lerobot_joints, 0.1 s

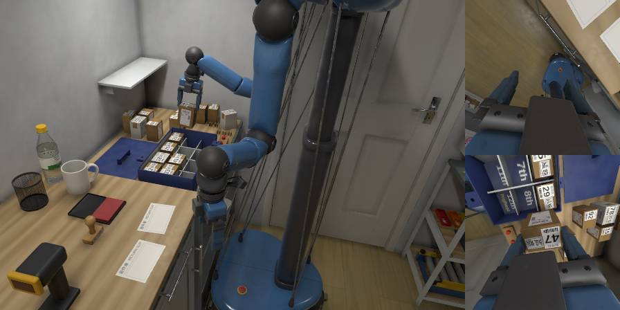R joints -8 2 118 0 -113 -83, 447 -164 1041, 12 1 -99, 99 1 12, 73. L joints 75 -6 119 0 -113 -40, 160 510 1000, 0 0 -100, 56 -83 0, 94. Torso joints 833. Base. Camera 11 1117 1639, 14 -83 -53, -98 -21 6
{"right_j1.pos": -8.3, "right_j2.pos": 2.1, "right_j3.pos": 117.9, "right_j4.pos": -0.5, "right_j5.pos": -113.0, "right_j6.pos": -82.5, "right_grip.pos": 77, "left_j1.pos": 74.7, "left_j2.pos": -6.0, "left_j3.pos": 119.2, "left_j4.pos": -0.1, "left_j5.pos": -113.3, "left_j6.pos": -40.4, "left_grip.pos": 100, "t1.pos": 833.2, "forward.pos": 0.0, "left.pos": 0.0, "turn_left.pos": 0.0}

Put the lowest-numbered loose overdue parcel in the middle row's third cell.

{"right_j1.pos": -13.4, "right_j2.pos": 2.2, "right_j3.pos": 117.6, "right_j4.pos": -0.4, "right_j5.pos": -113.0, "right_j6.pos": -98.0, "right_grip.pos": 74, "left_j1.pos": 74.7, "left_j2.pos": -6.0, "left_j3.pos": 119.1, "left_j4.pos": -0.1, "left_j5.pos": -113.3, "left_j6.pos": -40.4, "left_grip.pos": 100, "t1.pos": 833.2, "forward.pos": 0.0, "left.pos": 0.0, "turn_left.pos": 0.0}
